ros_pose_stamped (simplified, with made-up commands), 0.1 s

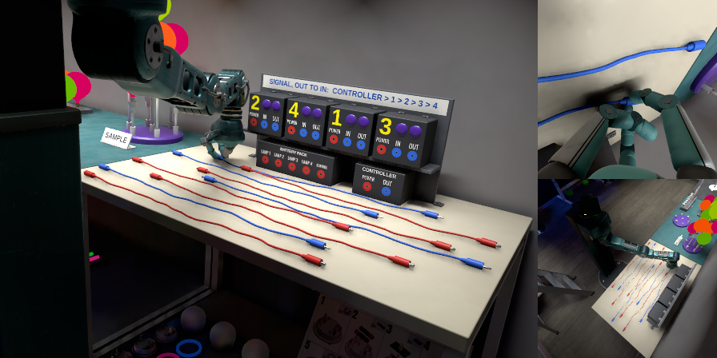R 667 287 11, 31 48 -82, 45 68 57, 21, tips 0 30 107, 10 6 150, -13 8 150. Base. Camera -373 -567 367, 80 52 -29, 56 -82 8
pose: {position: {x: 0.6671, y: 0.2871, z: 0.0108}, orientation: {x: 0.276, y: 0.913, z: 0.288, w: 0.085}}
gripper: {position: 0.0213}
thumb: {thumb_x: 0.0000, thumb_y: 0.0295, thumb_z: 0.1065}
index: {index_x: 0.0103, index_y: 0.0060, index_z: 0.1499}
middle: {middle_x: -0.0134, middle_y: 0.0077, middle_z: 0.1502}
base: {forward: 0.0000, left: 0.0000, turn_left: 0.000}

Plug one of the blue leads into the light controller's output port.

pose: {position: {x: 0.6673, y: 0.2870, z: 0.0100}, orientation: {x: 0.276, y: 0.913, z: 0.288, w: 0.085}}
gripper: {position: 0.0068}
thumb: {thumb_x: 0.0000, thumb_y: 0.0294, thumb_z: 0.1061}
index: {index_x: 0.0091, index_y: 0.0057, index_z: 0.1452}
middle: {middle_x: -0.0140, middle_y: 0.0082, middle_z: 0.1480}
